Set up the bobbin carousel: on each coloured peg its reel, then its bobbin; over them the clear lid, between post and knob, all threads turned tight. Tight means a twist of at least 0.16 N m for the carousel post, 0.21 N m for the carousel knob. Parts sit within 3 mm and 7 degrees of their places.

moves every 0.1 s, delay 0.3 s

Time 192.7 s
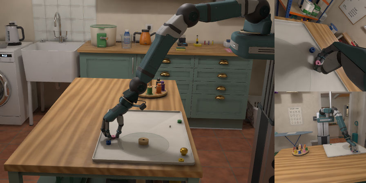C518 R477648557500600500406500466016t515530625i524560626m506562625e553525588

Rt501509498m500497499
R499491500t501508498i499496499
R499474501t501509497i499495498m500496498
R502465512500502500500t501509498
R506467531500505500500
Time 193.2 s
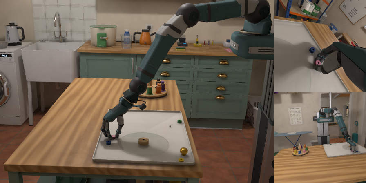C518 R477648557500600500406500466014t515532624i524559626m506561625e553525588

R508476545500507500500t501510497i499494498m500495498
R509484552500508499500t501511497
R509489556500509499500
R509491557500510499500
R510493557500510500500
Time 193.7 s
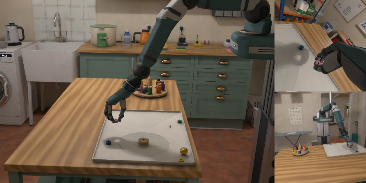C518 R480633570499600500404499473013t515532624i524559625m506561625e552507593

R510494557501510500500
R509495558501510499500
R509495558501510499500
R510495558500511500500
R510495558500511500500
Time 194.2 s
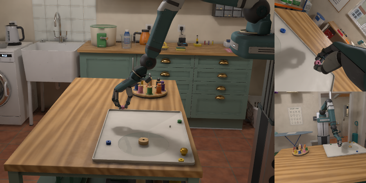C518 R486629600499600500400499491013t515532624i525559625m506561625e551497608

R510495558500511500500
R510495558500511500500
R510495558500511500500
R510495558500511500500
R511496558500511499500
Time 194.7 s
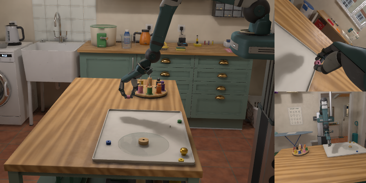C518 R491626629499600500401499512013t515532624i525559625m506561625e552492624

R511496558500511499500
R510495558500511500500
R510495558500511500500
R511496558500511500500
R511497558500511500500
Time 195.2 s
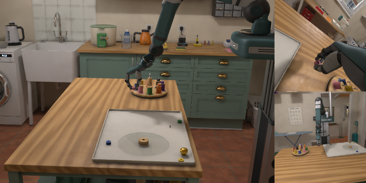C518 R497624659500600500405500532013t515532624i525559625m506561625e557490641

R511498558501511500500t502511497
R511500558501510500500
R510504551501509500500
R508509541500507500500
R505509526500504500500
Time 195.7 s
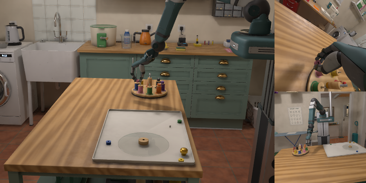C518 R503622689500600500414500551013t515532624i525559625m506561625e563491656

R503504512
hold
R501500501501500501500
hold
R500500500500500500500
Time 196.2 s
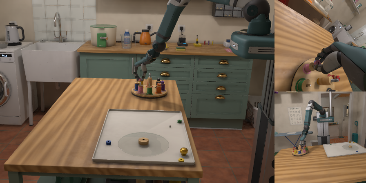C518 R506625704500600500419500558013t515532624i525559625m506561625e566496664

R500501500
R500503499
R500506499
R500508500
R500511500
